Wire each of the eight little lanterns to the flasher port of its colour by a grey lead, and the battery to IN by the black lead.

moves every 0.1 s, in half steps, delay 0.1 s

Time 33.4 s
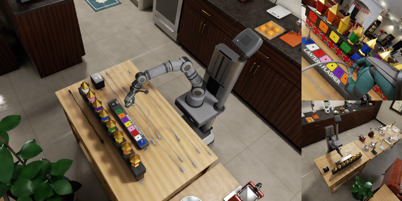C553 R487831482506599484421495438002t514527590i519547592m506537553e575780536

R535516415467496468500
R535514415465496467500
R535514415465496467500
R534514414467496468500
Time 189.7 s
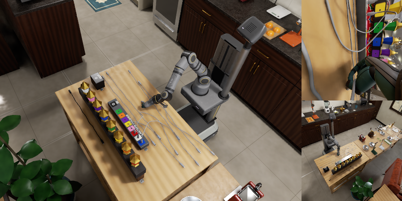C553 R511860509463576553418500443000t514535591i516542592m506538553e585783558

hold
hold
hold
hold
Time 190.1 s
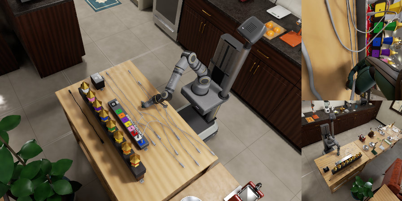C553 R511860509463576553418500443000t514535591i516542592m506538553e585783558

hold
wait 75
Rt501507496i501493495
Rt500495503i499505503m500499503
Rt499479507i497524507m500498506
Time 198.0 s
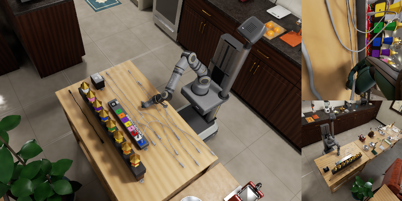C553 R511860509463576553418500443000t514535591i516542592m506538553e585783558

Rt498470507i497533507m500499506
Rt499474504i497528504m500500505
Rt499483501m500501505
hold
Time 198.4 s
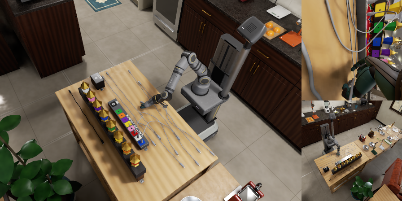C553 R511860509463576553418500443025t513514599i514567600m506536558e585783558

Rt500497500
R500494500
R502484501e504496506
R504472502
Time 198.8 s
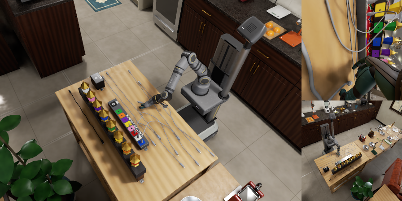C553 R511860509463576553418500443041t512503599i513576600m506537562e585783558

R505466504
R505470504
R503480504
hold
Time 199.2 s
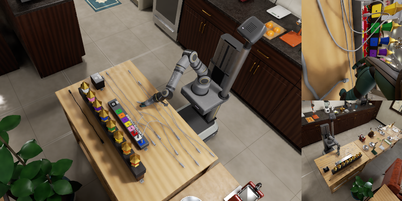C553 R512855509463577553418500443041t513503599i513576600m506537562e588781560

hold
hold
R497494501501494498500t500501498i500499498
R496490503503488499500t500503500i500497500
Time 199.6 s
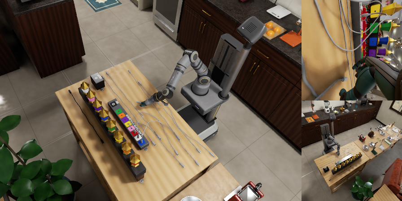C553 R512854509463577553418500443041t513503599i513576600m506537562e588780560

R497480505504478500500t500501498i500498497
R496474507504470500500t500504494i500496494
R496466509505462498500
R492464512506458496500t500506494i500496495
